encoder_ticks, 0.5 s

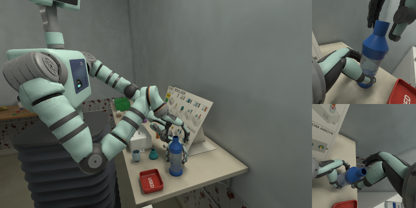R joints 22 13 -21 114 40 -132 95, 450 -173 1073, 0 0 -100, 91 -41 0, 63, tips 13 2 105, 18 77 105, 4 77 105. L joints 56 9 -86 57 -143 1 -87, 452 -170 966, -24 -78 -57, -96 29 0, 52, tips 13 -5 105, 18 -69 105, 4 -70 105. Torso joints 442. Base. Camera 311 -740 1403, 11 95 -30, 99 -13 -4
2297,2191,1809,3348,2500,543,3133,63,13,2,105,18,77,105,4,77,105,2684,2154,1073,2701,420,2061,1062,52,13,-5,105,18,-69,105,4,-70,105,442,0,0,2048

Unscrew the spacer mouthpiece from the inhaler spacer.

2301,2169,1789,3309,2473,487,3268,64,13,1,105,18,77,105,4,77,105,2684,2153,1073,2700,421,2060,1063,48,13,-7,105,18,-68,105,4,-65,105,442,0,0,2048
